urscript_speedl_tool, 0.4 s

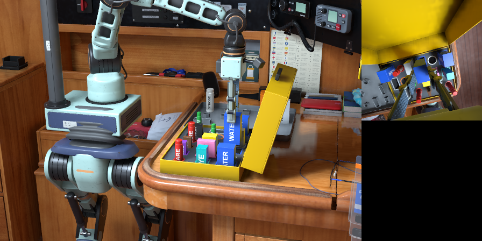R 152 555 1603, 0 100 0, -26 0 -97, 36. Base. Camera 720, 0 34 94, 100 1 0

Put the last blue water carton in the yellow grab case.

speedl(in_tool([0.001, 0.001, 0.025, 0.00, 0.00, 0.00]), a=5)
rq_move(196)
set_base([0.000, 0.000, 0.000])
